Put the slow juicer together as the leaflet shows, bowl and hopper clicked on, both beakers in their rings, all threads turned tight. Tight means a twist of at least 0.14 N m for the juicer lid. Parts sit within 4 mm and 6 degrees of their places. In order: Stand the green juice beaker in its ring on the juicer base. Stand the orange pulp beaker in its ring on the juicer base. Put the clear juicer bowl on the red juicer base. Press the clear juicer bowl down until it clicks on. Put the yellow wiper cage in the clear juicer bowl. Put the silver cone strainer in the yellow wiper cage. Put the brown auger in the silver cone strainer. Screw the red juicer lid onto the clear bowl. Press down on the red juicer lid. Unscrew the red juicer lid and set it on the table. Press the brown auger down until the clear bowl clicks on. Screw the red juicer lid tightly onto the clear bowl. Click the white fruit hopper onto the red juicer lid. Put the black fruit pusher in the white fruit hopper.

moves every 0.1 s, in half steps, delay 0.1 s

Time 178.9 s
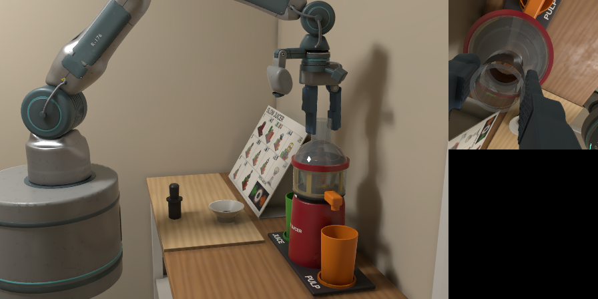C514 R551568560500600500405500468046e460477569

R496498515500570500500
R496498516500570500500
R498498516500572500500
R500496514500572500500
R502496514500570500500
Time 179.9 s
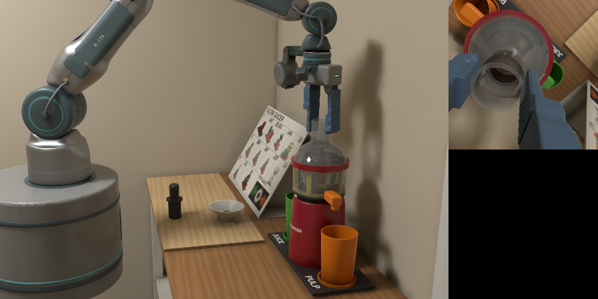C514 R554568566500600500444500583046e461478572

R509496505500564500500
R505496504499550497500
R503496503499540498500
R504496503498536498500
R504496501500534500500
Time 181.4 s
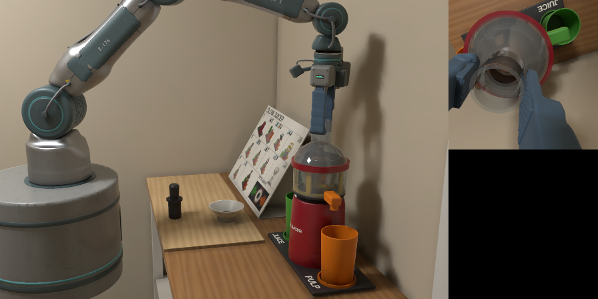C514 R559568567500600500541500591046e466482572

hold
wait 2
R498496501500506500500
R498496501500512500500
hold
R496496502
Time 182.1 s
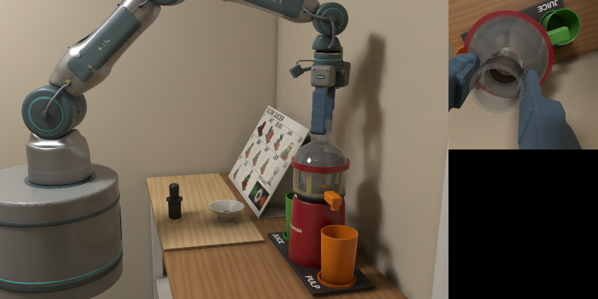C514 R559568567500600500541500591046e466482572

hold
hold
R496496502499504498512
hold
hold
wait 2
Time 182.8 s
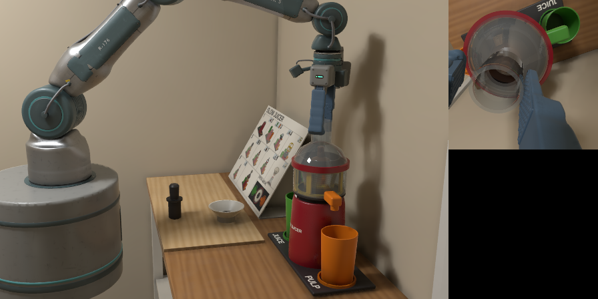C514 R559568567500600500542500591058e466482572

hold
R498494501
R499488503
R497464504
R496432502
R496428500500500500500
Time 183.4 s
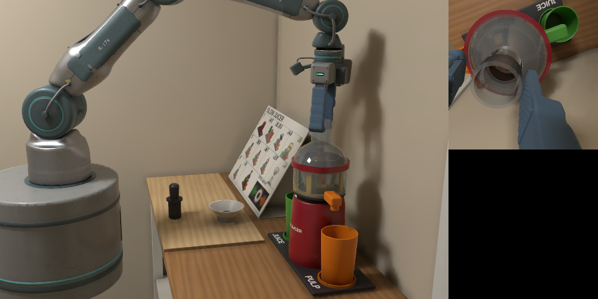C514 R560566567500600500543500590058e466482572

R496460500
hold
hold
R496498502
R494496501498492501472
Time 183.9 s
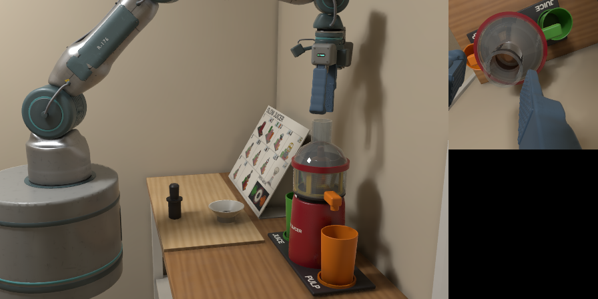C514 R560557567500600500543500590058e465481572

R490498498498476501500
R489500496496466500500
R489502494496462500500
R490506495496462501500
R491512496496464501500
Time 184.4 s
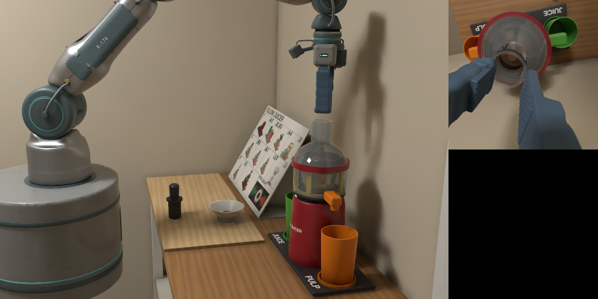C514 R558557566500600498522502597030e464480573

R491512497498472500500
R494504501498486500500
R494498500
hold
hold
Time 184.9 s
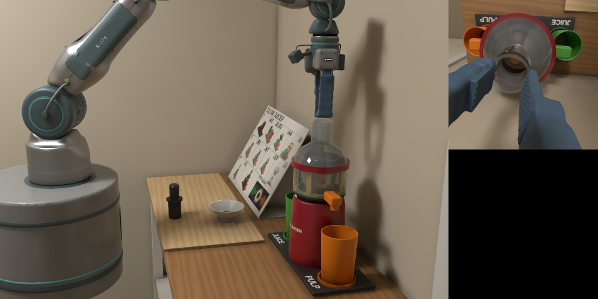C514 R557560565500600496503504600030e463480573

R496500500
R498504500
R498508500
R496508502
R496508502
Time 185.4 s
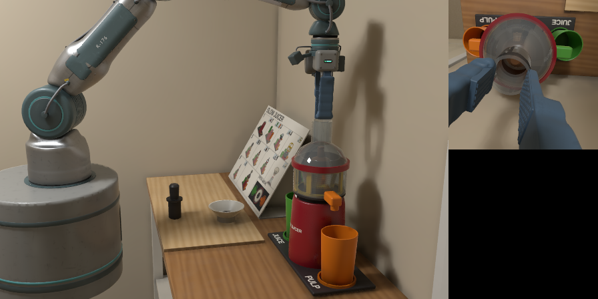C514 R557560565500600496503504600030e463480573

hold
hold
R498514500
R498520500
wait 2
R498526498
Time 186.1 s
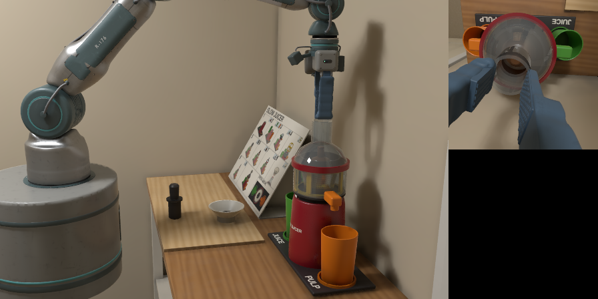C514 R557560565500600496503504600030e464480573

R500530496
R498532496
hold
hold
R500534496
R502538496
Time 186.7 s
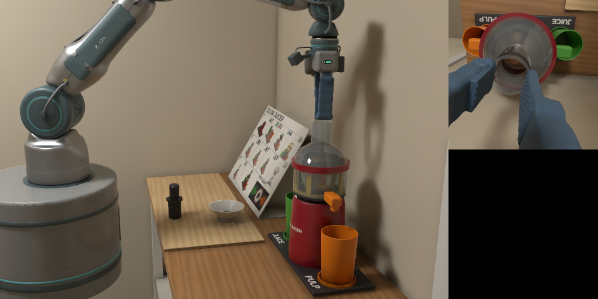C514 R557561565501600496503504600030e464481573

R502540496
hold
hold
R502544494
R500546494
R500548492
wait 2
R500538494
R500528496
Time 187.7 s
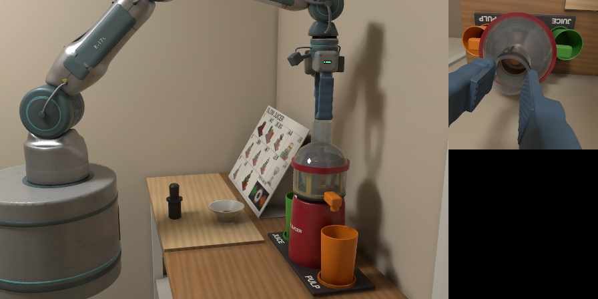C514 R557561565501600496503504600030e464481572

R498518498
R498508500
R496500500
R496494500
R494490502
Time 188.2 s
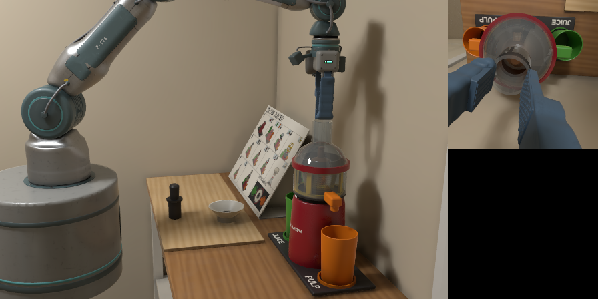C514 R558561565500600496503504600030e464480573

R494486502
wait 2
R496498500
hold
R496498500500500500528
hold
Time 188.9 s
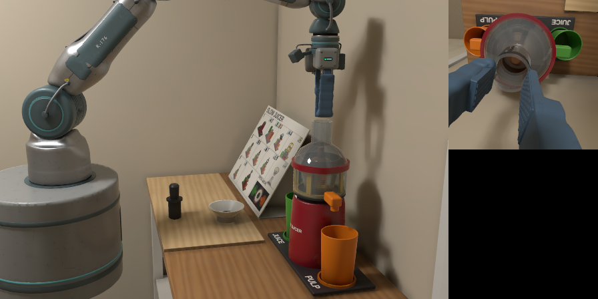C514 R557559565500600496503504600030e463480573

hold
hold
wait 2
R496498502
R496498512504500498500
R495500520508500498500
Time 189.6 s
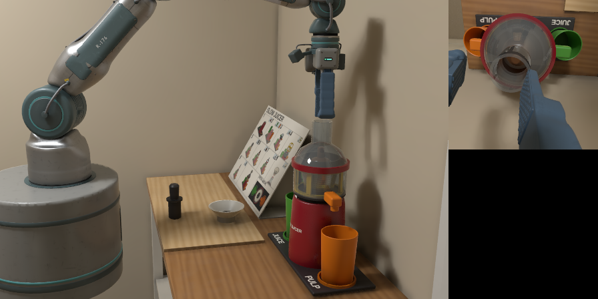C514 R557559565500600496503504600058e463480573

R495506516506500500500
R496514508
R498528502
R496534498
R496534496
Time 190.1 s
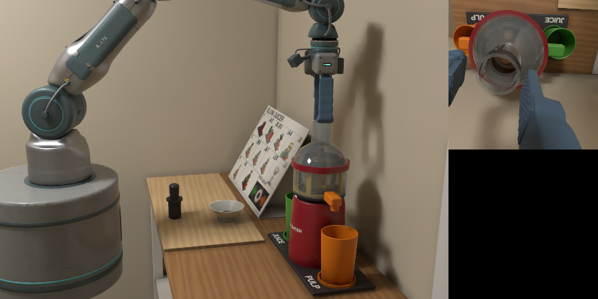C514 R557563568500600499503501600058e463480573

R496526496
R496514498
hold
hold
R496496498
hold
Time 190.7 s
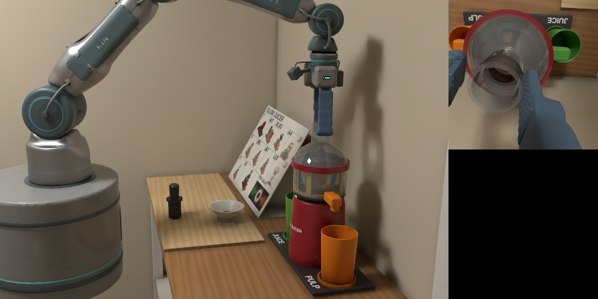C514 R557569567500600499503501600058e464481573

hold
hold
R496498500502500500485
hold
hold
hold
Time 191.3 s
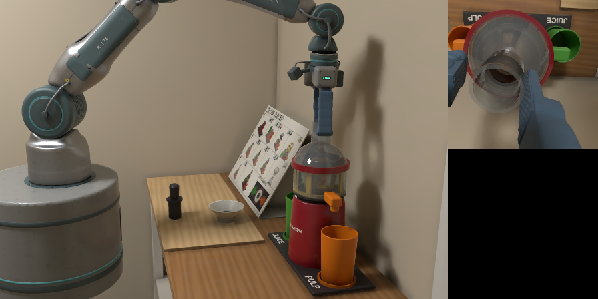C514 R557569567500600500503500600051e464481572

hold
hold
R496498500498500500496
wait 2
R496494500
R496490500
R496488500
R496486500
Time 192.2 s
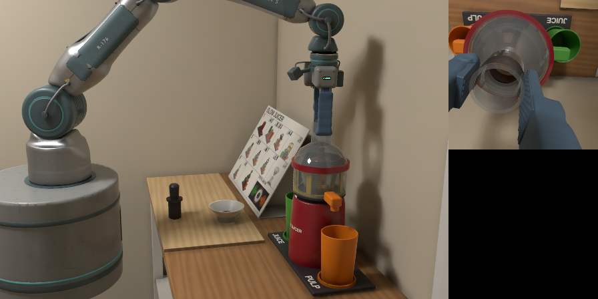C514 R557569567500600500503500600046e464481572

R496488500
hold
hold
hold
R496488502
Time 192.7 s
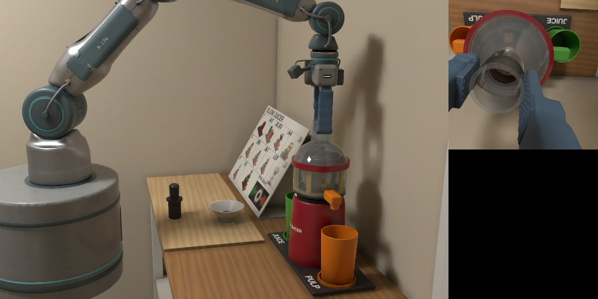C514 R557568567500600500503500600046e464481572

R496484502
R498482500
R496478500
R496482500
hold
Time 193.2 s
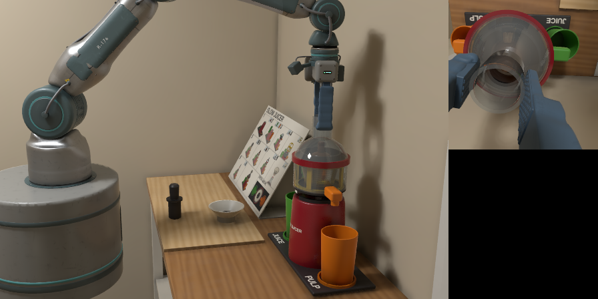C514 R557565567500600500503500600046e464480572

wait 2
R496498500
R496502500
R494502500
R496502500
R496502500
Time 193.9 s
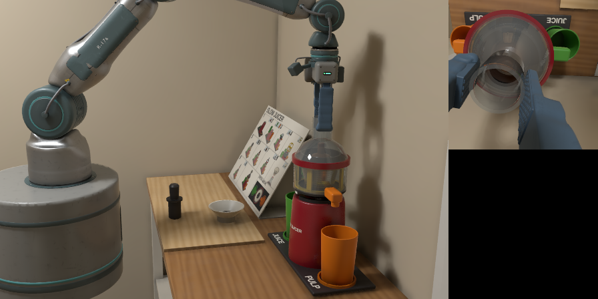C514 R557567567500600500503500600046e464480572

R496502500
R496502500
R496502500
hold
hold
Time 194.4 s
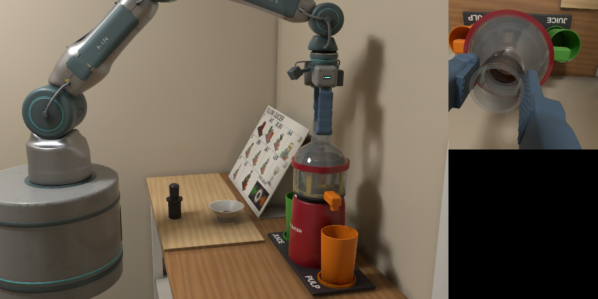C514 R557569567500600500503500600046e464481572

R496506500
R496512500
R496514500
hold
hold
R496518498
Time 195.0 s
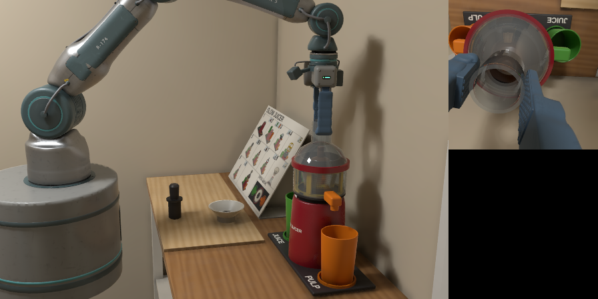C514 R557569567500600500503500600046e465481572

R496522498
hold
hold
R494528496
R494530496
R494530496
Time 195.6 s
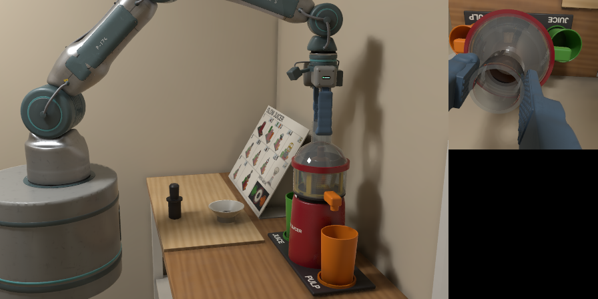C514 R557569567501600499503501600047e465481572

hold
hold
hold
R494532494
R494536494
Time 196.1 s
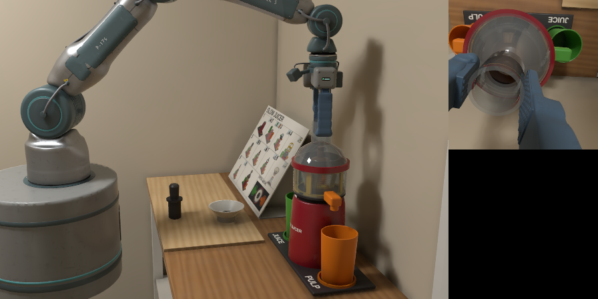C514 R557570567501600499503501600046e465481572

R494536492
hold
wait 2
R494532494498500502492
hold
hold
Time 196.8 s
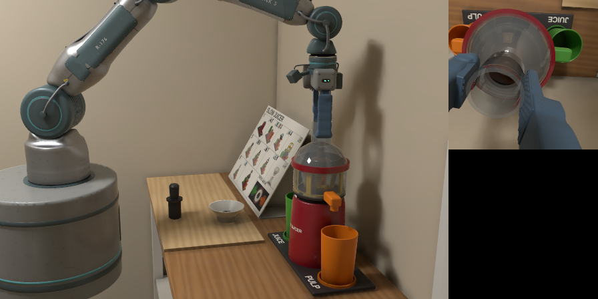C514 R557570567502600500502500600046e465481572

hold
hold
R494534494
R494536494
R494538494
R494536494
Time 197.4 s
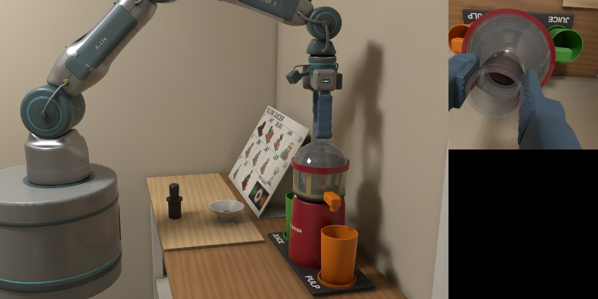C514 R557571567502600500502500600046e465481572

hold
hold
R494540492
R494544492
hold
hold
R494548492
R494550490
R494550490498502504500
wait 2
R496540492
R496530494
R496520496
R496508498
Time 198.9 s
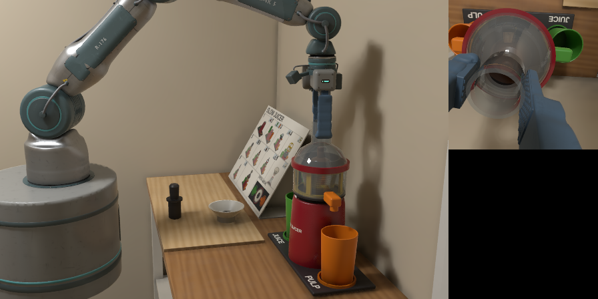C514 R557571567502600500502500600046e465481572

R496500500
R496494500
R494494500
hold
hold
R494496500498494502500
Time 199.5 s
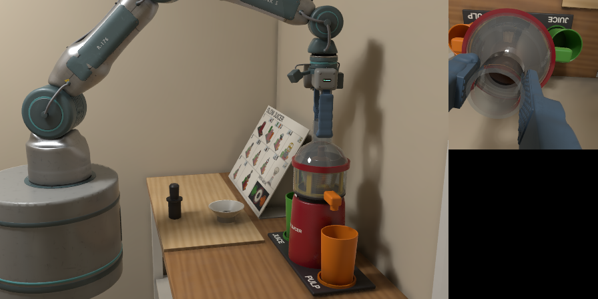C514 R558570567501600500502500600046e464481572

R494496500498484502500
R490494500498468502500
R488494500498452502500
R484494497498436502500
R483494495498426502500
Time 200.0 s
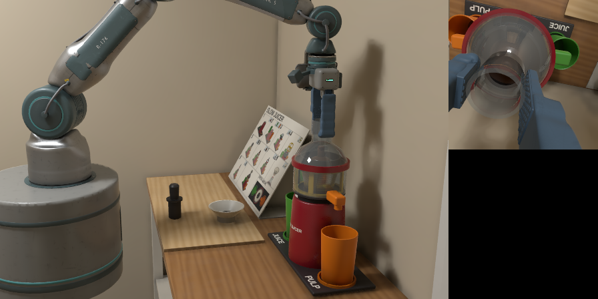C514 R556570567501600501481500598046e463480572

R483494493497422501500
R485494490497424501500
R487494491496432502500
R490494491496444502500
R492494494496460501500
